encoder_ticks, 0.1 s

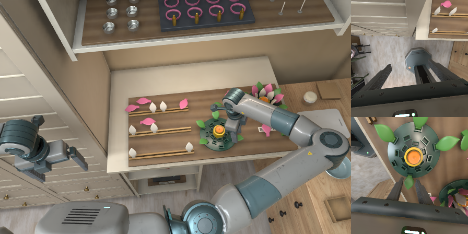R joints 108 81 -119 118 -95 90 -14, 417 -532 65, -14 -15 -98, 77 -64 -1, 43. L joints 117 37 -78 137 -55 93 -77, 343 139 322, 0 0 -100, 0 -100 0, 128. Torso joints 721. Base. Camera -17 -174 1120, 50 -10 -86, -26 -97 -4
3273,2972,692,3385,962,3073,1887,43,3380,2471,1163,3603,1428,3105,1170,128,721,0,0,2048

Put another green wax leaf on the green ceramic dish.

3290,2957,727,3318,1032,3069,1771,43,3379,2471,1162,3603,1427,3105,1170,128,721,0,0,2048
